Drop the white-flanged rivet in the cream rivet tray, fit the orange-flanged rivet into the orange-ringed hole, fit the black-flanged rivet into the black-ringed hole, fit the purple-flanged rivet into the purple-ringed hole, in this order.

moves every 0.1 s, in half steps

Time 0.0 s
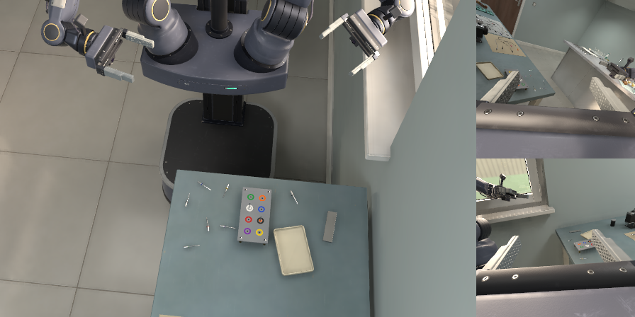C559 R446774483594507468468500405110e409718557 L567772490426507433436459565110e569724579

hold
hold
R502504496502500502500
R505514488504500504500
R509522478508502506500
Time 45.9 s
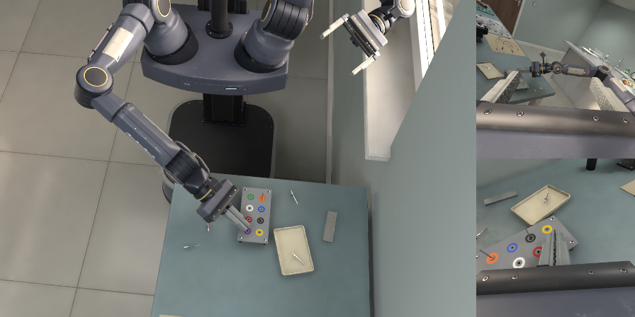C559 R514842401572548451444500417001e412791476 L568772490426507433436459565110e569724579

hold
R498502502500500500513
hold
hold
hold
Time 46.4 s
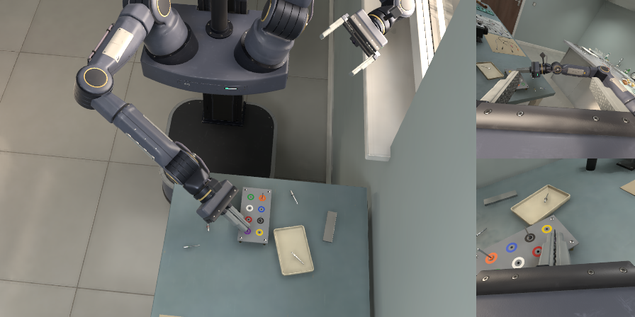C559 R514843401573547450444500417001e412792476 L568772490426507433436459565110e569724579

hold
hold
hold
hold
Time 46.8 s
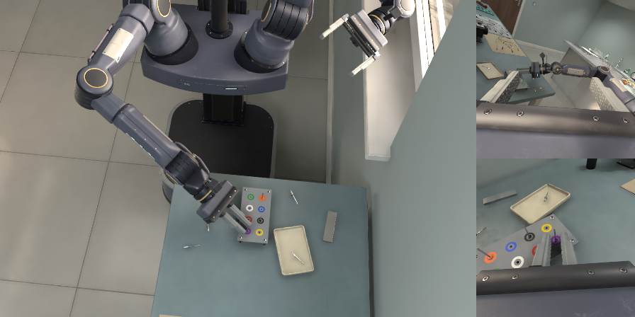C559 R514843401572548450444500417014e412792476 L568772490426507433436459565110e569724579

hold
hold
R500476502
R498452504
R493434516504500504500
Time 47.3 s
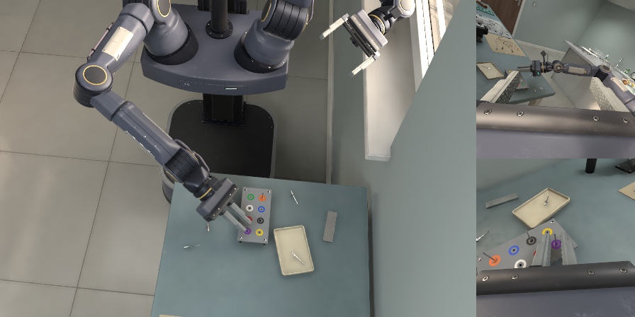C559 R514839401572548450444500417014e412789477 L568772490426507433436459565110e569724579

R486430529507500510540
R477426547511500517540e493394528
R471428561513500521540e492392536
R473440557513500521540e492414536
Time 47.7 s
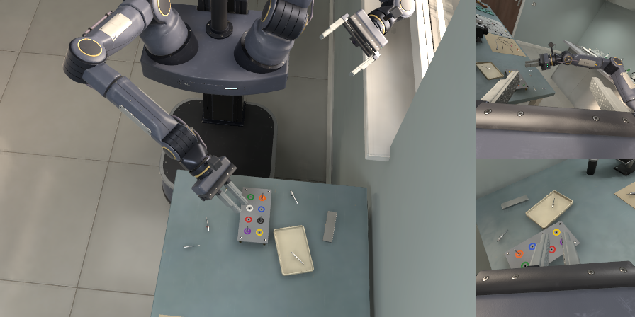C559 R510824410567559454443500418026e410768482 L568772490426507433436459565110e569724579

R478458543511500515540e495446526
R489478523508498508540
R495490510
R500498502500500500500
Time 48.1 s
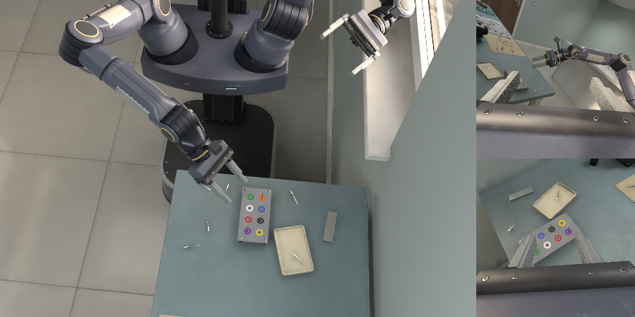C559 R507818415562566458444500417067e409761486 L568772490426507433436459565110e569724579

hold
hold
hold
hold
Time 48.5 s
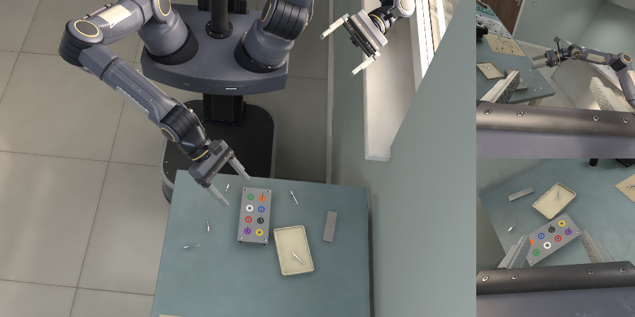C559 R507818415562566457443500418080e410761486 L568772490426507433436459565110e569724579

hold
hold
hold
hold
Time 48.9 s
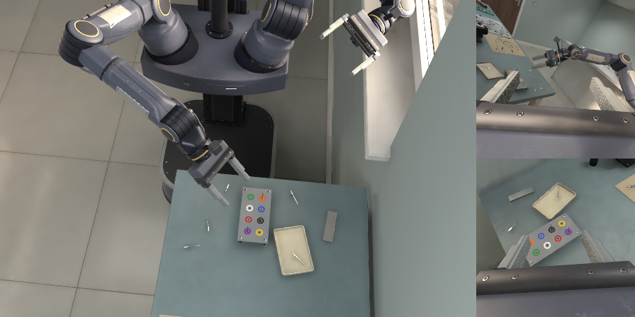C559 R507818415562566457443500418080e410761486 L568772490426507433436459565110e569724579

hold
hold
hold
hold
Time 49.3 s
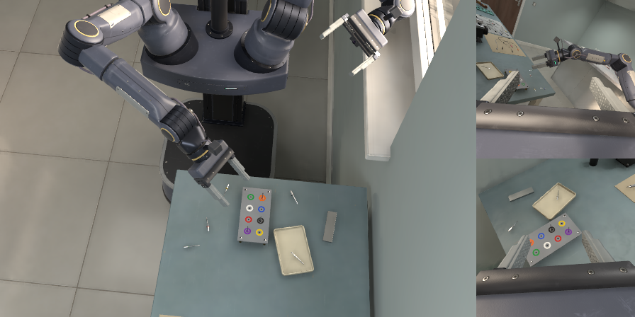C559 R507818415562566457443500418080e410761486 L568772490426507433436459565110e569724579

done
